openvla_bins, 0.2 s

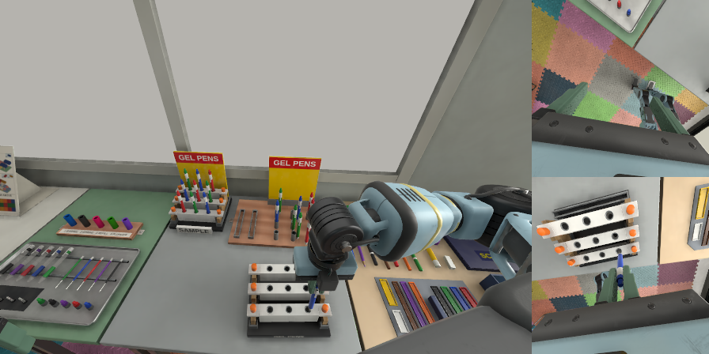R 113 247 456, 1 81 59, 100 -2 0, 11. L -447 280 314, -1 81 59, 96 -16 22, 110. Base. Head -16 36. Camera 648, 0 -81 -59

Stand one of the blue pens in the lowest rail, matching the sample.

126 132 134 128 129 129 19 128 128 128 128 128 128 255 128 128 128 128 128
